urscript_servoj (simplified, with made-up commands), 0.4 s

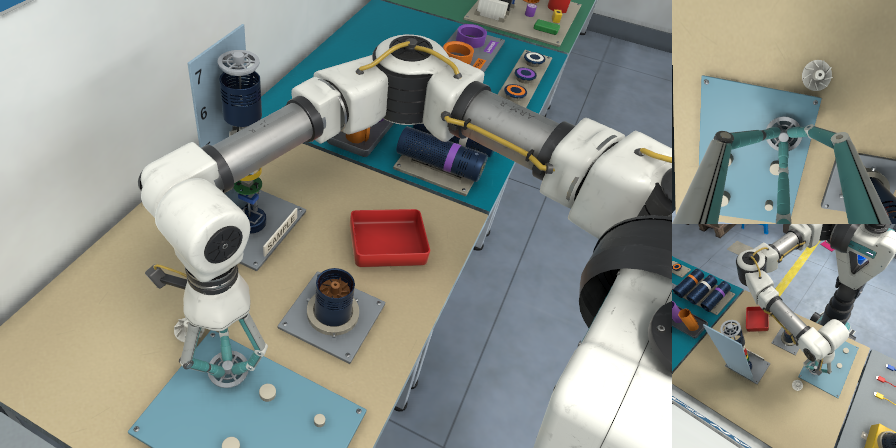R joints 97 11 -95 91 -90 86 0, 476 106 31, 0 0 -100, -17 -99 1, 12, tips 0 -13 200, 10 6 199, -11 5 199. Torso joints 249. Camera 121 382 785, 39 -57 -72, -79 -61 6
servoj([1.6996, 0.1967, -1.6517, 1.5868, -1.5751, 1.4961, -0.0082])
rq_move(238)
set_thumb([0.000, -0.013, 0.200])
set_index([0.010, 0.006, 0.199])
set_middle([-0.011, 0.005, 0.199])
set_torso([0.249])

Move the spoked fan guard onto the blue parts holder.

servoj([1.6941, 0.1985, -1.6549, 1.5890, -1.5814, 1.4896, -0.0071])
rq_move(231)
set_thumb([0.000, -0.016, 0.199])
set_index([0.012, 0.008, 0.199])
set_middle([-0.013, 0.007, 0.199])
